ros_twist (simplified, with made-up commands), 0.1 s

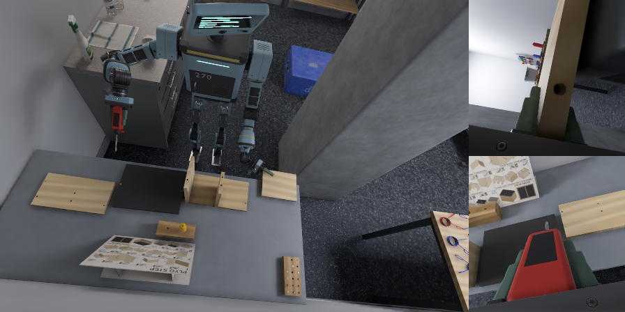R 494 -397 1122, 76 0 -65, 0 -100 0, 42. L 483 466 779, 45 89 -1, -2 0 -100, 18. Base. Camera 1110 84 2058, -49 9 -87, -10 98 15

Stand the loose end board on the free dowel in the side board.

right_twist: {linear: {x: 0.000, y: 0.000, z: 0.000}, angular: {x: 0.00, y: 0.00, z: 0.00}}
right_gripper: {position: 0.032}
left_twist: {linear: {x: 0.005, y: -0.008, z: 0.108}, angular: {x: 0.06, y: -0.07, z: 0.00}}
left_gripper: {position: 0.000}
cmd_vel: {linear: {x: 0.000, y: 0.000}, angular: {z: 0.00}}
